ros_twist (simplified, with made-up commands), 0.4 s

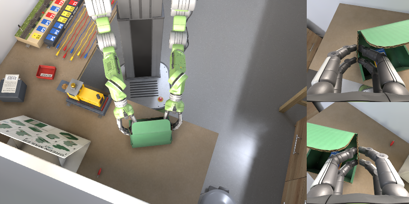R 604 -102 980, 66 16 -74, 28 -96 4, 0, tips 18 -6 146, 18 7 146, -18 7 146, -18 -6 145. L 596 114 980, 67 -12 -73, -23 -97 -4, 0, tips 18 5 146, 18 -8 146, -18 -8 146, -18 5 145. Base. Camera 991 -36 2281, -38 5 -92, 8 100 2

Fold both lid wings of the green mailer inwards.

right_twist: {linear: {x: -0.003, y: 0.029, z: -0.003}, angular: {x: 0.11, y: -0.04, z: -0.66}}
right_gripper: {position: 0.000}
right_thumb: {thumb_x: 0.000, thumb_y: 0.000, thumb_z: 0.000}
right_index: {index_x: 0.000, index_y: 0.000, index_z: 0.000}
right_middle: {middle_x: 0.000, middle_y: 0.000, middle_z: 0.000}
right_ring: {ring_x: 0.000, ring_y: 0.000, ring_z: 0.000}
left_twist: {linear: {x: -0.003, y: -0.029, z: -0.002}, angular: {x: -0.10, y: -0.02, z: 0.67}}
left_gripper: {position: 0.000}
left_thumb: {thumb_x: 0.000, thumb_y: 0.000, thumb_z: 0.000}
left_index: {index_x: 0.000, index_y: 0.000, index_z: 0.000}
left_middle: {middle_x: 0.000, middle_y: 0.000, middle_z: 0.000}
left_ring: {ring_x: 0.000, ring_y: 0.000, ring_z: 0.000}
cmd_vel: {linear: {x: 0.000, y: 0.000}, angular: {z: 0.000}}
